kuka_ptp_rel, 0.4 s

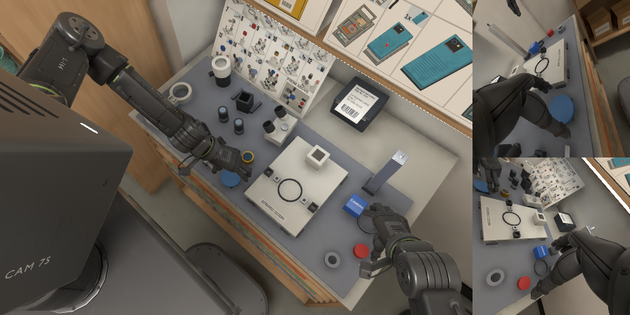R joints 15 67 -36 122 58 -50 4, 421 -232 170, -1 0 -100, 76 65 -1, 81, tips 13 -10 103, 18 89 104, 3 90 105, -11 90 102, -24 88 86. L joints 65 53 -121 115 14 -23 49, 350 128 46, 0 0 -100, -51 86 0, 80, tips 13 7 104, 20 -86 105, 5 -86 105, -8 -34 55, -18 -33 50. Torso joints 847. Base. Camera 144 -141 883, 28 32 -91, 68 -73 -5

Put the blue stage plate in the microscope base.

L: PTP_REL {A1 -2.71, A2 -1.48, A3 0.94, A4 -3.72, A5 -1.00, A6 1.92, A7 0.37}
L: GRIP(66.3)
L: SET_thumb({thumb_x 0.0, thumb_y -8.4, thumb_z 0.2})
L: SET_index({index_x 0.0, index_y 8.2, index_z 0.2})
L: SET_middle({middle_x 0.0, middle_y 8.0, middle_z 0.1})
